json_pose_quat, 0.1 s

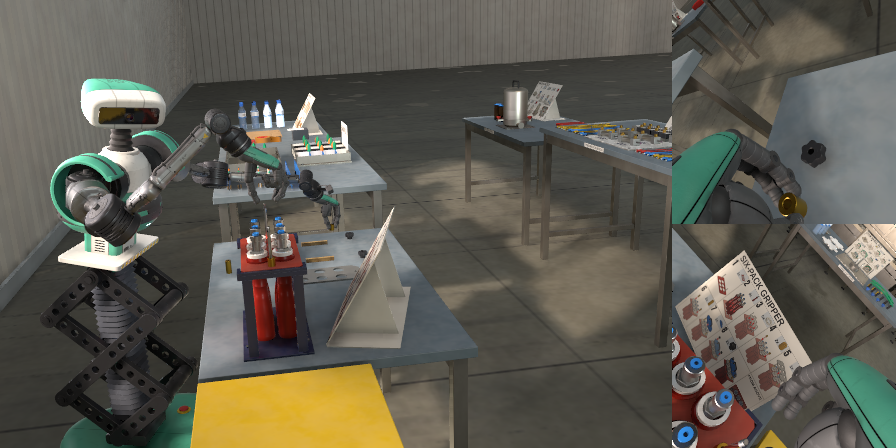R 566 -288 410, -1 -1 -100, 84 54 -1, 32, tips 15 23 124, 23 70 125, 7 70 126, -10 40 66, -22 39 60. L 549 626 66, 0 0 -100, -56 -83 0, 11, tips 15 -32 124, 24 -58 126, 6 -58 125, -10 -40 59, -21 -40 53. Base. Camera 1014 -1834 799, -17 94 -28, 99 16 -5
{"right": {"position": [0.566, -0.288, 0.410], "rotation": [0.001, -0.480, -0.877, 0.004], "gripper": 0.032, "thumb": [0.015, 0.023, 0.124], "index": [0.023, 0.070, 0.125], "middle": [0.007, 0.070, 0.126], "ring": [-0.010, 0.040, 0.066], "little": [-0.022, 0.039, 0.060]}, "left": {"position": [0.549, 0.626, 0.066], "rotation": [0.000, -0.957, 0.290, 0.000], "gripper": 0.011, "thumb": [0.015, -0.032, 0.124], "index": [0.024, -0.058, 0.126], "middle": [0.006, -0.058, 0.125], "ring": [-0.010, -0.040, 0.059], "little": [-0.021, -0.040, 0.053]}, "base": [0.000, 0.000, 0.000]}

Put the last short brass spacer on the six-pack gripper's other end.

{"right": {"little": [-0.021, 0.039, 0.060]}, "left": {"position": [0.543, 0.571, 0.091], "rotation": [-0.004, -0.927, 0.374, 0.001], "gripper": 0.000, "thumb": [0.017, -0.047, 0.120], "index": [0.022, -0.049, 0.122], "middle": [0.006, -0.052, 0.122], "ring": [-0.010, -0.041, 0.058], "little": [-0.021, -0.041, 0.052]}}
